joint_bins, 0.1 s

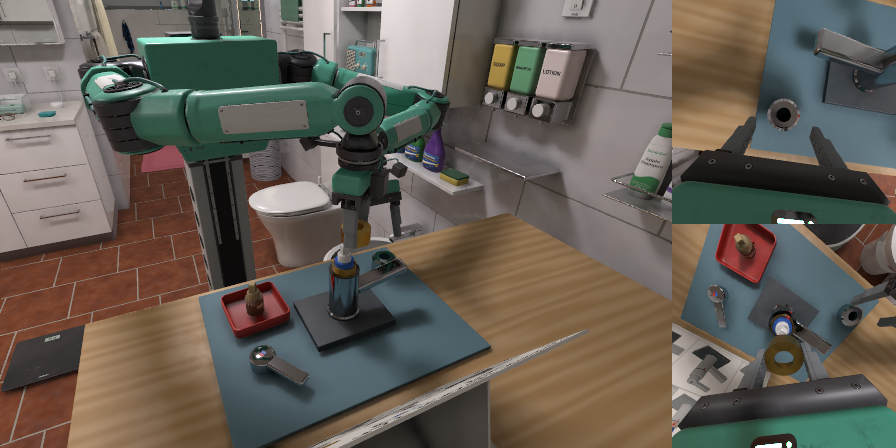R joints 91 -1 -83 51 -94 96 -167, 716 59 207, 0 0 -100, -64 77 0, 49. L joints 71 51 -81 117 -124 79 63, 584 212 84, 39 -3 -92, -7 -100 1, 79. Torso joints 685. Base. Camera 1172 -239 531, -76 43 -49, 49 87 1

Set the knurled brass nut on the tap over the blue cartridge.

127 131 128 134 128 128 131 91 127 127 128 126 127 127 127 184 128 128 128 128
